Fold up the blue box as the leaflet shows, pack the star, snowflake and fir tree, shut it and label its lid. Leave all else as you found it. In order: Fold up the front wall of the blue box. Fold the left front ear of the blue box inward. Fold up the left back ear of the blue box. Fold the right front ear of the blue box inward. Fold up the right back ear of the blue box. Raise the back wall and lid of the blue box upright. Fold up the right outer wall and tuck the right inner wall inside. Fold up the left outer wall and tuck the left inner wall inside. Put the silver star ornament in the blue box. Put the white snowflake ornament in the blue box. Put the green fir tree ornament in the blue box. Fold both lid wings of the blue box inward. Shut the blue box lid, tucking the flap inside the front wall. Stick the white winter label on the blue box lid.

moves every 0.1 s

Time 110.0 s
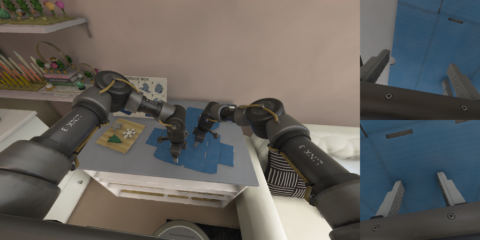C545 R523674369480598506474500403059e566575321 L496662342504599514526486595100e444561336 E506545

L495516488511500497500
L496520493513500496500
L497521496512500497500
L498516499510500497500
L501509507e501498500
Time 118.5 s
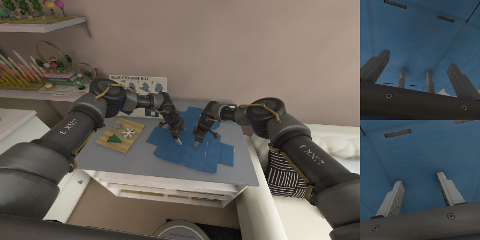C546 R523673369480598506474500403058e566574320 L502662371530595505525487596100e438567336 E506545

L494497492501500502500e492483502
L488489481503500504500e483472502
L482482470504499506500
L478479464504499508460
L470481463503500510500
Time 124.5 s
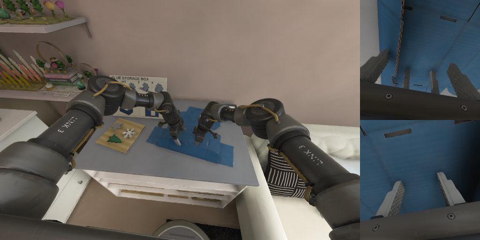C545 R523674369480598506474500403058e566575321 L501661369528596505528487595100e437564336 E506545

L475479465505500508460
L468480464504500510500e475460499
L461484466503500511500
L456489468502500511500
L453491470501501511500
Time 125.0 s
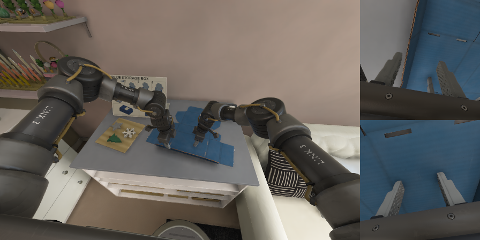C545 R523673369480598506474500403058e566574321 L483650351512598513530484594060e426551336 E506545

L450497473500501509500
L450503477500500506500e470485494
L457507484
L468508489499500502500
L482508495499500501500
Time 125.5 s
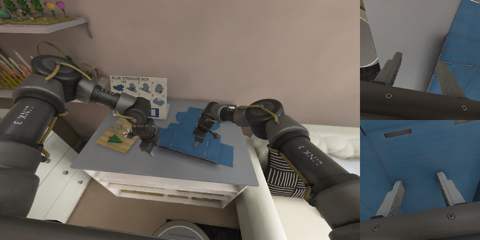C545 R524674369480598506474500403058e566575321 L463652341505599513531486594060e412549334 E506545

L493505500
hold
hold
L500516500
L499530500e495523500
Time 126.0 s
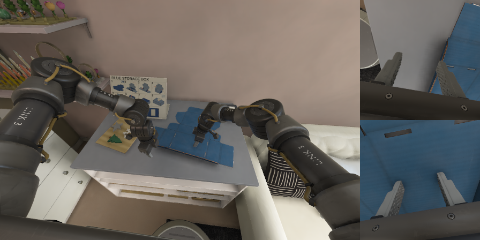C545 R523674369480598506474500403058e566575321 L462655341504599513531486594060e411550333 E506545

L500535503e496527500
L503527511
L509515524
L515508534
L522503540
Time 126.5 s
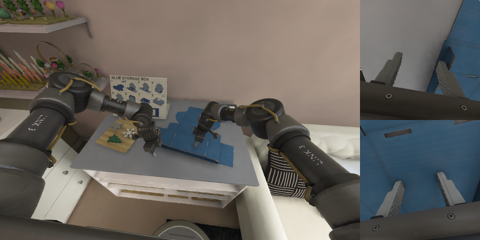C545 R524674369480598506474500403058e566575321 L466663349504599513531486594060e413560334 E506545

L527504539
L533504529
L537505518500500500462
L542506505e535498503
R498517497 L541509493500501499460e533499502
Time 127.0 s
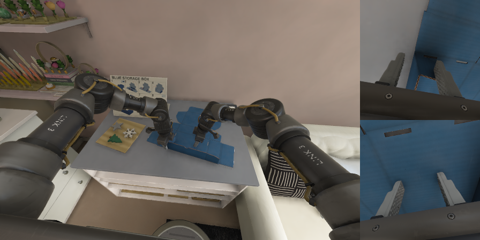C545 R524674369480598506474500403058e566575321 L482664358504599513531487594045e429562336 E506545

L529509486500501500460
L518507485500500500462
L508505491
hold
hold
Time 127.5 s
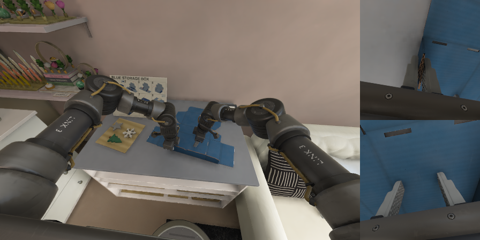C545 R524674369480598505474500403058e566575321 L488665353504599514531485594008e436564336 E506545

L503504500499501500536
hold
hold
hold
L501503502499500500500
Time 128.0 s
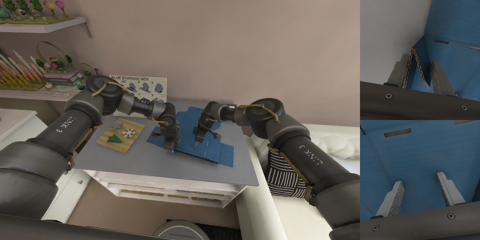C545 R523674369480598505474500403058e566575321 L488666353504599514531486594044e436564336 E506545

hold
L498503503
L487501506
L475499511500500500460
L465498517500500500460
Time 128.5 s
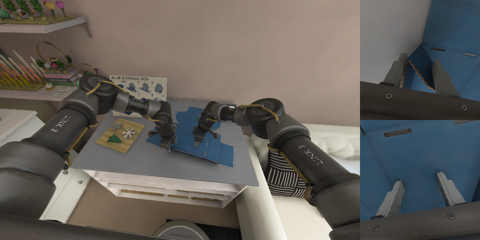C545 R523674369480598506474500403058e565575321 L483665354504599513531486594045e431563336 E506545

L464499522501500499460
L471500534505500498468e473488498
L482502545509500497500e482490498
L490504554511500497500
L494505557512500496500
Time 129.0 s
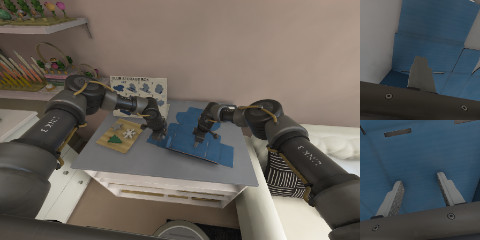C545 R523675369480598506474500403058e565576321 L471665373508597525530474592000e421563336 E506545

L497506559512500496500
L501507560511500496500
L505508560510500497500e511516500
L506509557509500497500e517517501
L506509548507500498500
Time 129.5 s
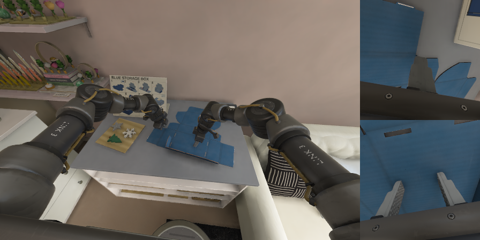C545 R523673369480598505474500403058e566575321 L472666400513590541529457586000e425571335 E506545

L505507539506500498500
L504506523
hold
hold
hold
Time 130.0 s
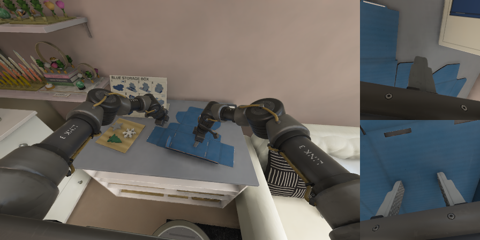C545 R523674369480598505474500403058e566575321 L473667407514588544528453584000e431575335 E506545

hold
hold
hold
L501506503
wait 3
L501510503
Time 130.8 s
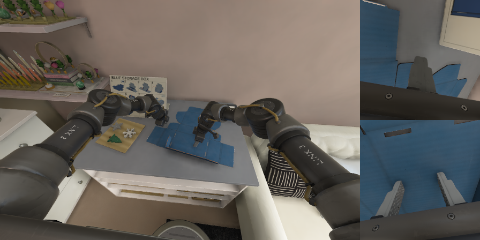C545 R523674369480598505474500403058e566575321 L473667407514588544528453584000e432576335 E506545

L502517503500500499500
L503521503
L503519503
L504514502
L505507501
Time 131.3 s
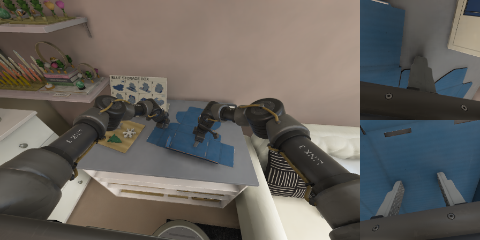C545 R523674369480598506474500403058e566575321 L474674407515588545528453584000e434581334 E506545

L508505500
L509505500
hold
L505504502
L505497501
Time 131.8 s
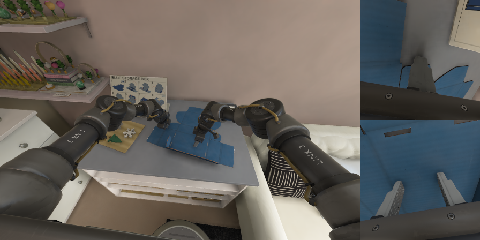C545 R524674369480598505474500403058e566575321 L476674407515588545528453584000e436581334 E506545

L507488501
L510481500
L513480499
L516482498
L519484497
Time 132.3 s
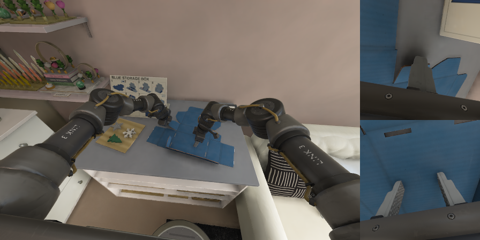C545 R524674369480598505474500403058e566575321 L478665406514588545528453584000e434574335 E506545

L521487496
L519491497
L504501502498501496500
L486511508497501494500e482497500
L476522511497500491500
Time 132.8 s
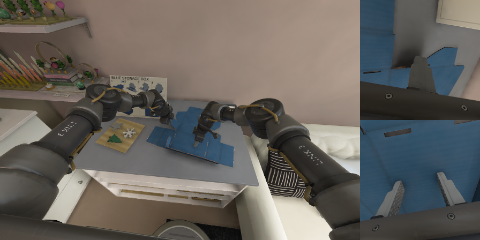C545 R523674369480598506474500403058e565575321 L480661405517588544527453584000e432571336 E506545

L479526510497500489500
L486531507496500488500
L493530506496500489500
L504517505497500491500
L513500504498500493500
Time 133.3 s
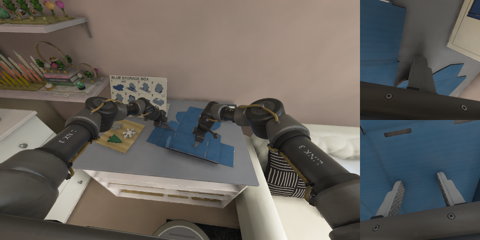C545 R523674369480598505475500403058e566575321 L474672407532586539518454587000e427582333 E506545

L518484502498500495500
L518479499
L523478496
L529481493500500501500
L534488491501500504500
